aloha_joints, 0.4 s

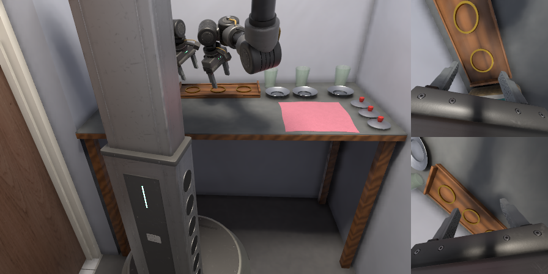R joints 13 1 -36 94 -67 -100 36, 417 -63 116, 32 -13 -94, -86 38 -35, 79. L joints 5 -4 -19 96 5 -82 80, 490 103 115, 31 -13 -94, -86 38 -34, 80. Torso joints 945. Base. Camera -649 -349 511, 81 28 -52, 30 -95 -5
[0.083, -0.068, -0.333, 1.680, 0.096, -1.434, 1.391, 0.72, 0.229, 0.014, -0.627, 1.645, -1.177, -1.740, 0.624, 0.72, 0.945, 0.000, 0.000, 0.000]

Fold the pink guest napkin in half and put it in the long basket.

[0.083, -0.068, -0.335, 1.679, 0.097, -1.433, 1.392, 0.72, 0.227, 0.015, -0.625, 1.648, -1.178, -1.741, 0.622, 0.72, 0.945, 0.016, -0.002, -0.254]
